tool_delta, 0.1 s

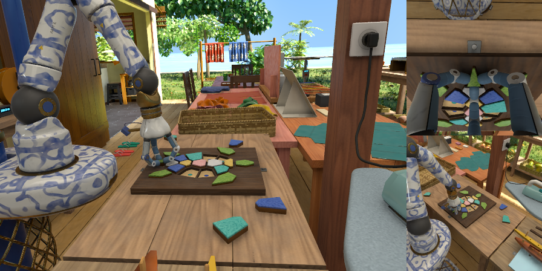R -142 325 812, 10 100 0, 57 -6 82, 15, tips 0 -17 132, 13 8 132, -12 7 132. Base. Camera 348, -1 28 96, 100 4 0

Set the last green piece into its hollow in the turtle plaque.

R500500500500500500499t500499500i501500500m499500500 B500500500
